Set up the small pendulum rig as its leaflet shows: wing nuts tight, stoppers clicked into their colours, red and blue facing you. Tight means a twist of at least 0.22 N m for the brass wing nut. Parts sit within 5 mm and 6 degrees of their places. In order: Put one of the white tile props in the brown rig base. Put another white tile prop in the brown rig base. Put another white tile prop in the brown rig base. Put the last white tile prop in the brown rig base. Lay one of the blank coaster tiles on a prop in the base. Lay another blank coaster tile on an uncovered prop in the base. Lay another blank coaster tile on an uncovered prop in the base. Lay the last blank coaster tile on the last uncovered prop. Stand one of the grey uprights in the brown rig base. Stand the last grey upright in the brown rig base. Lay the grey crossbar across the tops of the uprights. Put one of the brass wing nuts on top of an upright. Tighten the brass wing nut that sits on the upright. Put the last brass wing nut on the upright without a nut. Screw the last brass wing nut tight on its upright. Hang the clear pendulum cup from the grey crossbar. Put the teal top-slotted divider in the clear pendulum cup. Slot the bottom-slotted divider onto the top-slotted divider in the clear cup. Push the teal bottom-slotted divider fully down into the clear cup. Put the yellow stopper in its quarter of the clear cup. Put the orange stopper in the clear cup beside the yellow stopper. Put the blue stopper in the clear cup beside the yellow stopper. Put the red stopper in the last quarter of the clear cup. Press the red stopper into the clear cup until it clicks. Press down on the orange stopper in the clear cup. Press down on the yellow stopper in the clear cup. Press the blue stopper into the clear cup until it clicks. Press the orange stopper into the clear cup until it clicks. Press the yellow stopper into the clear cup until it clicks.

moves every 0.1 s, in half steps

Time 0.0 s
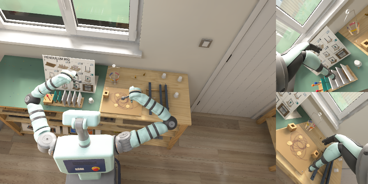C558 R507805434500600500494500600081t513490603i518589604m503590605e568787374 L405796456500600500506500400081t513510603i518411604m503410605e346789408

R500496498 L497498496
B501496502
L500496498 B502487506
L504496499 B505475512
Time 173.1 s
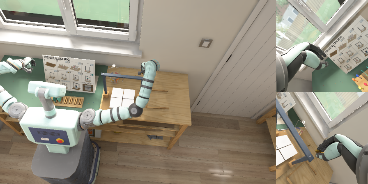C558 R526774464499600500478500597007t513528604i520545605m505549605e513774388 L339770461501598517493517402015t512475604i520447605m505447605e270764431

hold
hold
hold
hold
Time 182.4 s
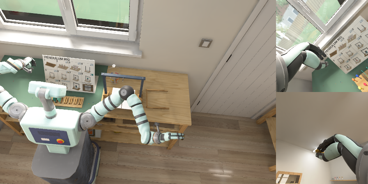C558 R573744340600492499492407464006t513528604i520545605m505549604e498752406 L339770461501598517493517402015t512475604i520447605m505447605e271765431

R566532563490474528500e500500500
R557530571487472524500e498498500
R548528576487470522500e499500504
R544528578487468522500e501504506
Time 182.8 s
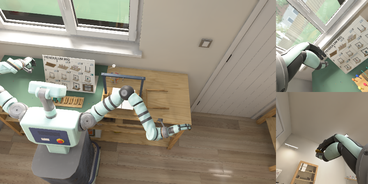C558 R586752357597510520516405474006t513528604i520545605m505549605e498753406 L339770461501598517493517402015t512475604i520447605m505447605e271765431

R540526581487468520500e503504504
R535524584486468518500e501504504
R524518565488474512500t500511497i499494498m500493497e501504504
R508506529
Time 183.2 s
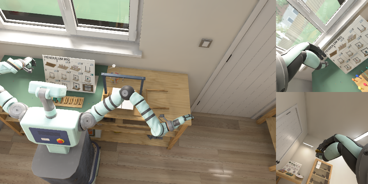C558 R592758373590523537530405487006t513528604i520545605m505549604e498754407 L339770461501598517493517402015t512475604i520447605m505447605e271765431

R499496504498496502500
Rt500508498i499497499m500495498
hold
R501502518496492503500t501508498
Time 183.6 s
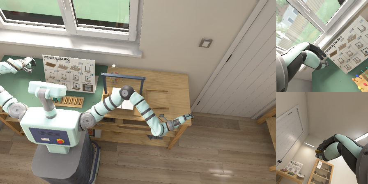C558 R592758374589524538531406488007t512527604i520545605m505549605e498754407 L339770461501598517493517402015t512475604i520447605m505447605e270764431

R506512556491478507500
R510516581487470510500
R511516589485468510500
R505516588485466510500t501511497i499496499m499494497e498500502
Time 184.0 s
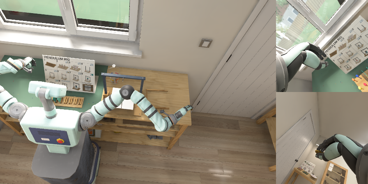C558 R595763393577535554538408505007t512527604i520545605m505549605e498755409 L339770461501598517493517402015t512475604i520447605m505447605e271765431

R496516585485464508500t501512496i499495498e498498500
R488512583485464506500t501512496m500493497e499500504
R482510582485464506500e497498507
R478510582484464504500e497500507
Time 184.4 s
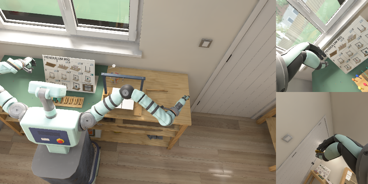C558 R592767412559545567538411526006t512528604i520545605m506549605e498754409 L339770461501598517493517402015t512475604i520447605m505447605e270764431

R475510580484464504500e497502507
R475510580484464504500e499506508
R473508579484464504500e501506508
R468508571484466502500e499502506
